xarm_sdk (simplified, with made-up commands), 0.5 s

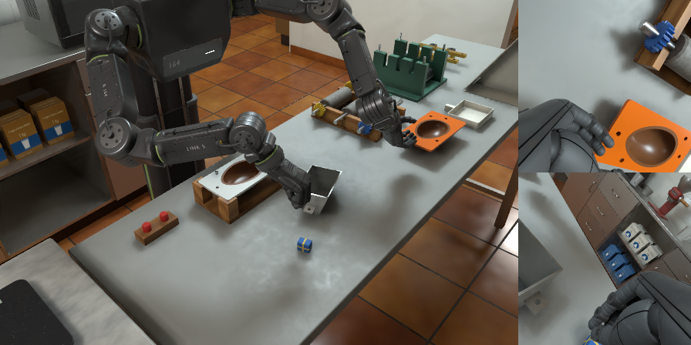R 620 -87 102, 0 0 -100, 83 56 0, 0, tips 13 37 104, 20 43 105, 5 42 105, -8 34 53, -17 33 48. L 616 342 112, 19 97 -14, 13 12 98, 23, tips 13 -21 105, 18 -57 106, 3 -57 105, -10 -58 102, -23 -59 92. Base. Camera 1179 -634 761, -63 50 -59, 65 76 -4
right.set_servo_cartesian([620.1, -86.7, 101.9, -179.9, -0.1, 123.7])
right.set_gripper_position(0)
right.move_thumb(12.9, 37.4, 103.8)
right.move_index(20.2, 43.1, 105.0)
right.move_middle(4.5, 41.6, 104.9)
right.move_ring(-8.0, 34.1, 53.2)
right.move_little(-17.4, 32.8, 48.5)
left.set_servo_cartesian([615.7, 342.0, 112.4, 98.3, -5.9, 168.4])
left.set_gripper_position(246)
left.move_thumb(12.8, -21.4, 104.8)
left.move_index(17.6, -57.2, 105.5)
left.move_middle(3.4, -57.3, 105.2)
left.move_ring(-10.4, -57.5, 102.2)
left.move_little(-23.3, -59.2, 91.8)
base.move(0.0, 0.0, 0.0)

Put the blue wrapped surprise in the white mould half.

right.set_servo_cartesian([648.6, -78.5, 25.3, -180.0, 0.1, 113.8])
right.move_thumb(12.8, 39.2, 103.0)
right.move_index(19.8, 41.3, 104.1)
right.move_middle(5.1, 40.1, 104.2)
right.move_ring(-8.9, 35.1, 50.7)
right.move_little(-17.5, 33.8, 45.8)
left.set_servo_cartesian([616.0, 342.5, 112.1, 98.2, -5.9, 168.4])
left.set_gripper_position(240)
left.move_thumb(13.0, -21.6, 103.9)
left.move_index(17.6, -57.6, 105.0)
left.move_middle(3.4, -57.5, 105.2)
left.move_ring(-10.5, -57.4, 102.3)
left.move_little(-23.3, -59.1, 91.8)
